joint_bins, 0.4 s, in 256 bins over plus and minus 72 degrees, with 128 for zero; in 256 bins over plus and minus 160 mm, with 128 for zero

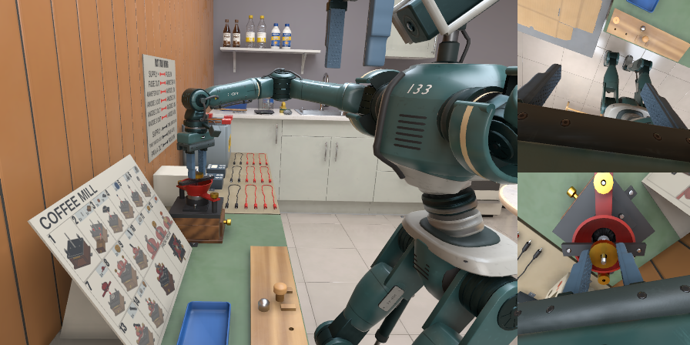R joints 101 47 -108 78 -80 82 -111, 543 -316 947, 0 0 -100, 64 77 0, 35. L joints 146 52 -105 100 -51 113 -129, 350 261 1249, 0 0 -100, 0 -100 0, 110. Torso joints 384. Base. Camera 533 688 1224, -16 -95 -26, -99 16 3

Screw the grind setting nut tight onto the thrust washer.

128 128 128 128 128 128 158 0 128 128 128 128 128 128 128 255 128 128 128 128
